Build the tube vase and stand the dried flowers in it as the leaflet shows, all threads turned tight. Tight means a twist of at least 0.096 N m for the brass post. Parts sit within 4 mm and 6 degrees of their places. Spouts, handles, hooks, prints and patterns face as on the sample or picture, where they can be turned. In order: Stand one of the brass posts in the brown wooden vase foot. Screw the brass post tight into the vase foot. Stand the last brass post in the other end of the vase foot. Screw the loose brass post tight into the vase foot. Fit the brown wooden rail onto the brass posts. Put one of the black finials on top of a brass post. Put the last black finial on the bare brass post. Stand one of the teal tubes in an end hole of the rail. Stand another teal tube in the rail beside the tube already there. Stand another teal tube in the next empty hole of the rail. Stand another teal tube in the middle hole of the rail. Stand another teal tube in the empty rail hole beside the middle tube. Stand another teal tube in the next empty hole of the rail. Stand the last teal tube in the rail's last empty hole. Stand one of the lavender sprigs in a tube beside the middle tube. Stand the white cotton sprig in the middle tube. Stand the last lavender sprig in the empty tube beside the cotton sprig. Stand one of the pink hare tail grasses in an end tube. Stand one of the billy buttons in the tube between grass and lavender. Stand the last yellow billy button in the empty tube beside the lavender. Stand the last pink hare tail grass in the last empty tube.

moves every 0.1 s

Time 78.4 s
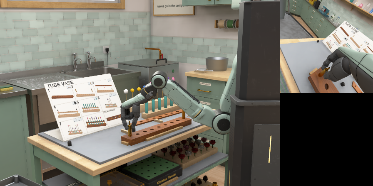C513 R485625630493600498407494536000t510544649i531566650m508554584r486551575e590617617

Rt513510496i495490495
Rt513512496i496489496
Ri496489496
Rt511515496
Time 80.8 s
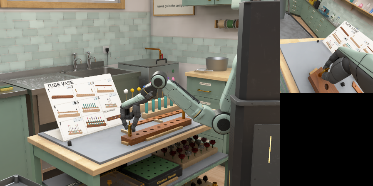C513 R485625630493600498407494536003t518540649i523569650m508554584r486551575e590617617

Rt504500499i499501500
Rt502497500i499504500
Rt502496500i499505500
Rt498498500i502504500
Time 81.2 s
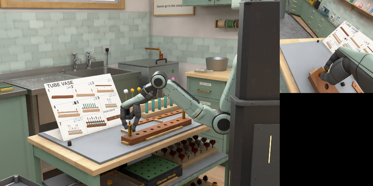C513 R485625630493600498407494536007t521537649i521573650m508554584r486551575e590617617

Rt491500500i507501500
Rt486505500i512496500
Rt487507500i512493500
Rt494508499i507492499
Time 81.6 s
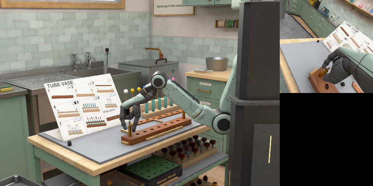C513 R485625630493600498407494536004t508540649i533571651m508554584r486551575e590617617

Rt503510499i499490498
Rt509513498i494487496
Rt511513498i494488496
Rt512508499i496492497
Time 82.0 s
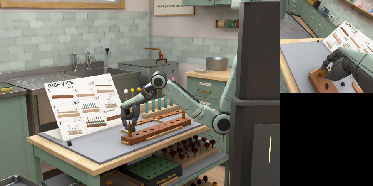C513 R485625630493600498407494536000t508546649i532564650m508554584r486551575e590617617

Ri496492497
Rt512508498i495492496
Rt513509497i495491496
Rt513511496i495491495
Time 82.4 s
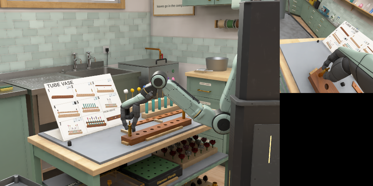C513 R485625630493600498407494536000t511543649i529567650m508554584r486551575e590617617

Ri495489496
Rt512513495
Rt511515495
Ri500487495
